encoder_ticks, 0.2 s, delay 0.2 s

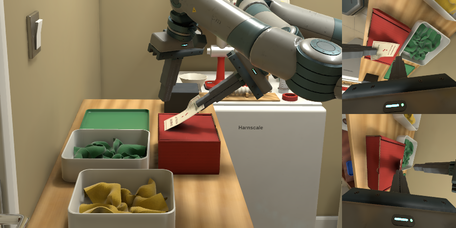R joints 108 34 -99 131 -130 95 14, 644 -145 144, 80 -11 -59, 58 -7 81, 0. L joints 99 -3 -71 53 87 -90 -6, 739 -137 173, 16 -30 -94, 89 46 0, 0. Torso joints 612. Base. Camera 936 1189 544, -15 -94 -30, -99 15 1
3278,2431,921,3533,564,3128,2209,0,3170,2018,1239,2654,3044,1025,1982,0,612,0,0,2048

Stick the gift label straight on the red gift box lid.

3245,2422,895,3560,519,3148,2249,1,3119,2030,1200,2755,3022,1075,2063,0,612,0,0,2048
